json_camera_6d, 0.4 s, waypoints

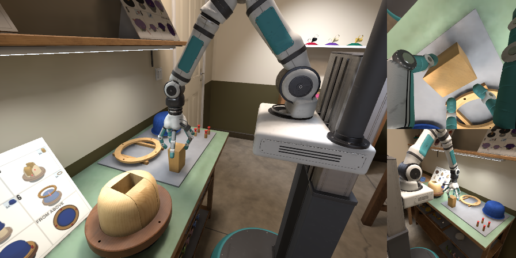R -78 70 870, -1 91 41, -93 -16 32, 78, tips 0 -47 147, 113 -37 129, 28 38 147, -28 38 147, -112 -37 129. Base. Camera 1349, 2 -92 -40
{"arm": {"position": [-0.078, 0.070, 0.870], "rotation": [-0.359, 0.374, -0.855, -0.933, -0.158, 0.323], "gripper": 0.078, "thumb": [0.000, -0.047, 0.147], "index": [0.113, -0.037, 0.129], "middle": [0.028, 0.038, 0.147], "ring": [-0.028, 0.038, 0.147], "little": [-0.112, -0.037, 0.129]}, "base": [0.000, 0.000, 0.000]}

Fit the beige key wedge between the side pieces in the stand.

{"arm": {"position": [-0.079, 0.085, 0.877], "rotation": [-0.359, 0.374, -0.855, -0.933, -0.160, 0.322], "gripper": 0.080, "thumb": [0.000, -0.048, 0.147], "index": [0.112, -0.036, 0.130], "middle": [0.028, 0.039, 0.146], "ring": [-0.028, 0.038, 0.147], "little": [-0.111, -0.037, 0.129]}, "base": [0.000, 0.000, 0.000]}
